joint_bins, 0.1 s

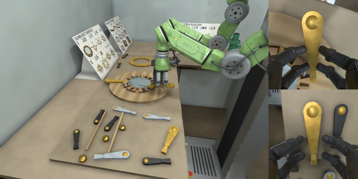R joints 26 -16 20 105 126 141 96, 352 -327 855, 0 0 -100, 100 6 0, 32, tips 18 -24 146, 18 24 146, -18 24 146, -18 -24 147. L joints -22 -18 39 90 56 -144 3, 397 75 887, 0 1 -100, -25 97 1, 19, tips 19 16 146, 18 -19 146, -18 -14 145, -18 14 145. Torso joints 781. Base. Camera 398 822 1304, 15 -84 -52, -98 -17 0

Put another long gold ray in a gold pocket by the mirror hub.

128 128 128 128 128 128 128 64 128 128 128 128 128 128 128 128 128 128 128 128 117 132 126 126 126 129 126 9 128 128 128 128 128 128 128 128 128 128 128 128 128 128 128 128
